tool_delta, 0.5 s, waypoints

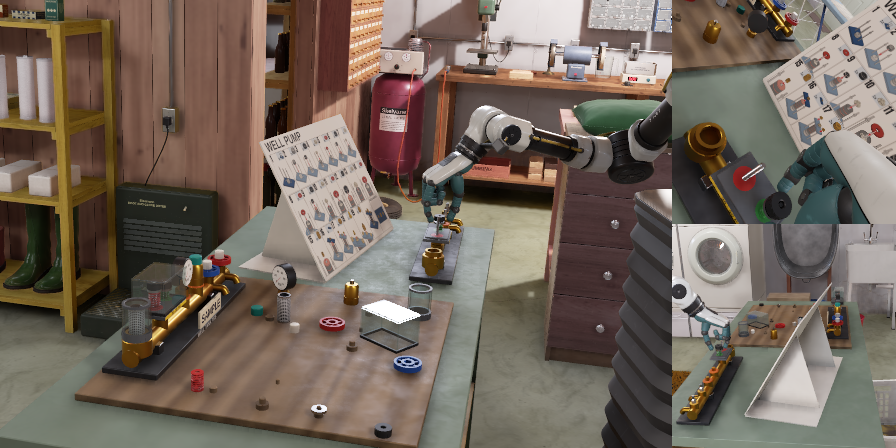R 247 492 1783, 1 100 1, -97 1 -24, 16, tips 15 25 124, 15 69 126, 6 43 73, -10 40 65, -21 39 58. Base. Camera 1482, 1 28 96, 100 -4 0

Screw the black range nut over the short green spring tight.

R500502500499499393501t500500500i500500500m500500501r500500501l500500501 B500500500
